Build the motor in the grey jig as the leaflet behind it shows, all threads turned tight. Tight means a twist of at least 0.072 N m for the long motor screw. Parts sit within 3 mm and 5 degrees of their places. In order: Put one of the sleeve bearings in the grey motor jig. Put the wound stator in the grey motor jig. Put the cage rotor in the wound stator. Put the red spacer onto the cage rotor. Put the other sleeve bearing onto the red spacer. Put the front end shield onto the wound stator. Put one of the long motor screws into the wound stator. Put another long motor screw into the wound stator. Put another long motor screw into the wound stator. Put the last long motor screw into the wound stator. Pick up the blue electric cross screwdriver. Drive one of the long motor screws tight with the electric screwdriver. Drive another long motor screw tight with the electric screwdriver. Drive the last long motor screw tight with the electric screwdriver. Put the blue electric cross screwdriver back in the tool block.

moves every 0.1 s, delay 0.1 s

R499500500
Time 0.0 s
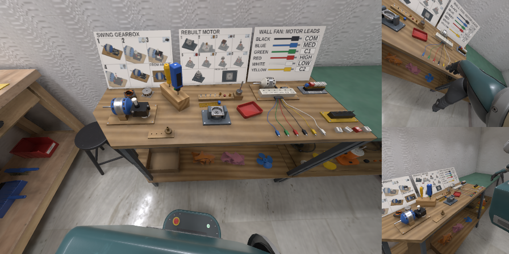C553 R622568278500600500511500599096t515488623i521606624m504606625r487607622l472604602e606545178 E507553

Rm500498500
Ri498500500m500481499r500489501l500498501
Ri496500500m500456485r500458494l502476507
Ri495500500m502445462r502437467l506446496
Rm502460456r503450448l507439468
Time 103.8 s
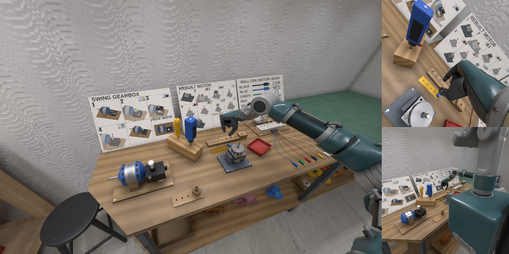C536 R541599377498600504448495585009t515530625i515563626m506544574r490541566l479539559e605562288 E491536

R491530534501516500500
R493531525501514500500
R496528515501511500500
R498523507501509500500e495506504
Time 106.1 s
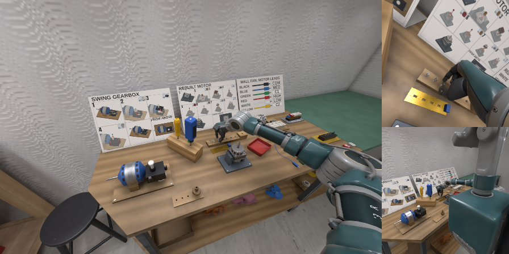C536 R538620387498600505468494595009t515530625i515563626m506544574r490541566l479539559e597569296 E491536

hold
Ri501494500
Rt500502499i500497499
Rt500502499i500497499m500500499r500500499l500500499
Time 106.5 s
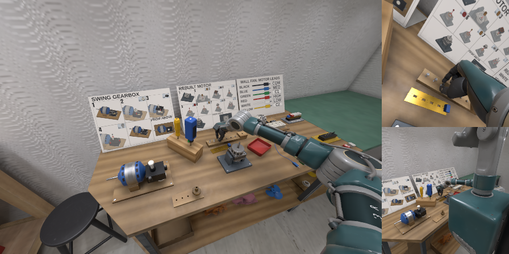C536 R538620387498600505468494595000t515535624i516558626m506544574r490541566l479539559e597569296 E491536

hold
Rm500500498r500500498
hold
hold
R500493499
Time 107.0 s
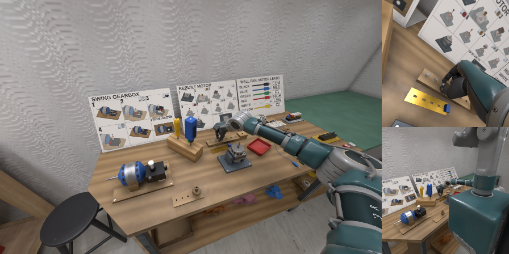C536 R538620387498600505468494595000t515536624i516557625m506544572r490541564l479539558e597569296 E491536

R499486499
R499479497500503500500
R499475494500506500500
R501473487500511499500
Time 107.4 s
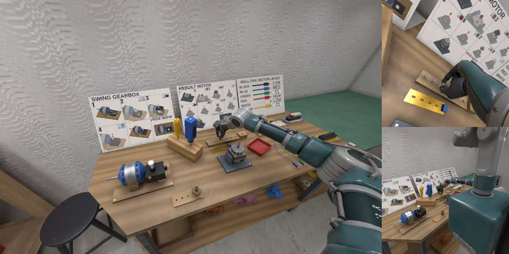C536 R538614387499600505471494596000t515536624i516557625m506544572r490541564l479539558e597567295 E491536

R502475480500515498500
R503478475500517498500e507488494
R502481473499517498500
R503482472499517498500
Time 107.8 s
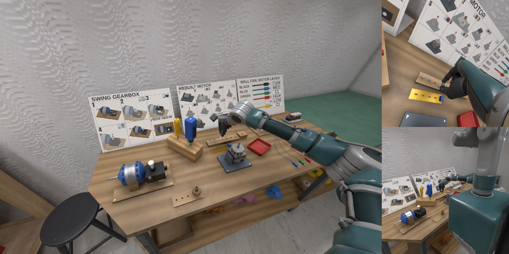C536 R540604378502600506492495600000t515536624i516557625m506544572r490541564l479539558e600562293 E491536

R502483471499517498500
R503484470499517498500
R503485470500517498500
R502489470499516498500
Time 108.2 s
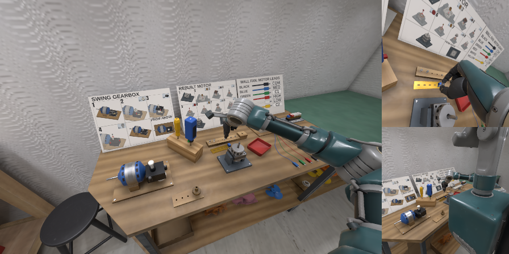C536 R542597366505600504518495598000t515536624i516557625m506544572r490541564l479539558e602560291 E491536

R502493472499515498500
R501503481499510499500
R500510491499505499500
R499510497
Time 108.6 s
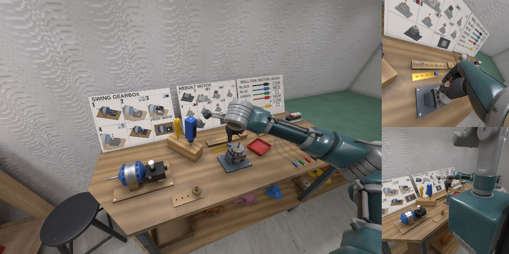C536 R543596357507600503535495594000t515536624i516557625m506544572r490541564l479539558e602560291 E491536

hold
R499500499
hold
R499499499500501500500
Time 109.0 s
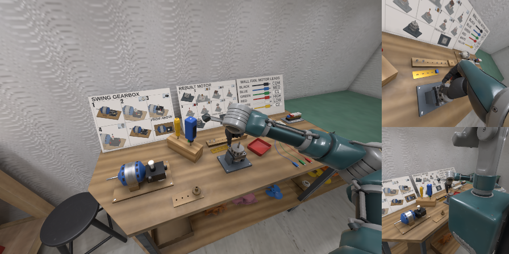C536 R543598357508600502536495593000t515536624i516557625m506544572r490541564l479539558e602560291 E491536

hold
hold
hold
R500500499500501499500
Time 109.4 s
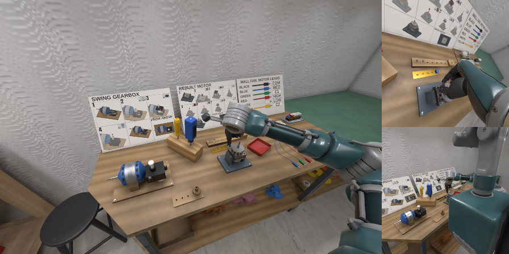C536 R543598357508600502536495593000t515536624i516557625m506544572r490541564l479539558e602560292 E491536

R501501499500502498500
R501502499499504497500
R501503499499505497500
R500503499499504497500
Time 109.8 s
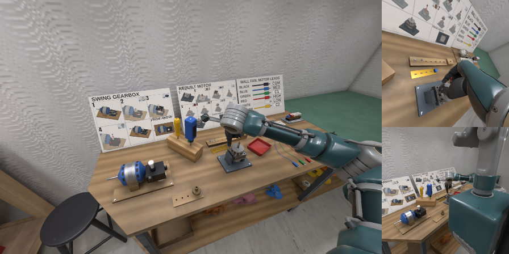C536 R544599357511599501541495591000t515536624i516557625m506544572r490541564l479539558e600561293 E491536

R500503499499504497500e496497505
R500502499499504498500
R500502499
R500502498
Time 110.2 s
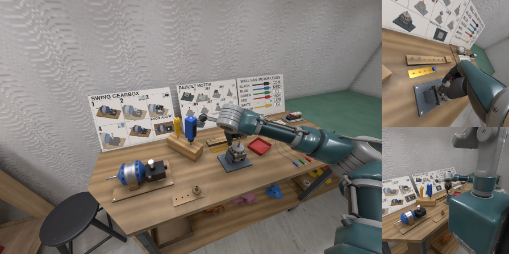C536 R544600357514599499545495589000t515536624i516557625m506544572r490541564l479539558e599559295 E491536

R500503498
R499502499
R499502499
R499502499
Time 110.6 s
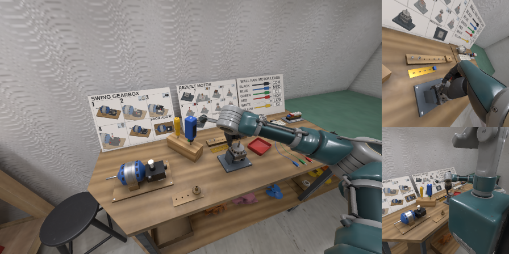C536 R544601357514599499545495589000t515536624i516557625m506544572r490541564l479539558e599559295 E491536

R499502499
R499501499
hold
hold
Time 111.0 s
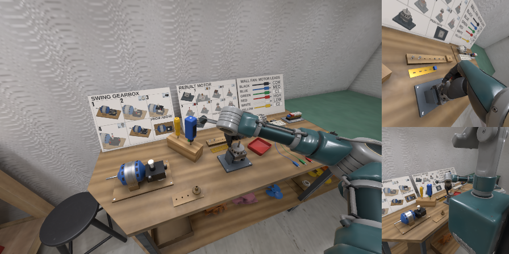C536 R544601357514599499545495589000t515536624i516557625m506544572r490541564l479539558e599560295 E491536

hold
Rt500501500i500499500
Rt500501500i500499500
Rt500499500i500501500
Rt500498500i500502500
Rt500497500i500503500
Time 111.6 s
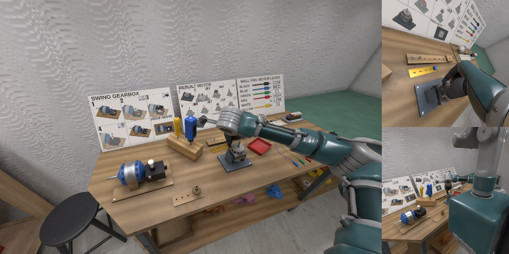C536 R544601357514599499545495589001t515535624i516558625m506544572r490541564l479539558e599560295 E491536

Rt500497500i499504500
Rt500497500i499504500m500500501r500500501l500500501
Rt500497500m500500502
Ri500502500r500500502
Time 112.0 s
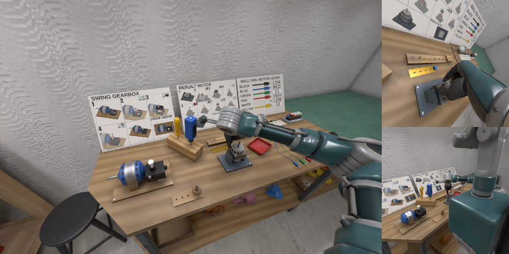C536 R544601357514599499545495589008t515530624i515563625m507544574r490540565l478539559e599560295 E491536

hold
R499496499i500501500
R499489499500499500500
R497486504500494500500
R493491514501488502500
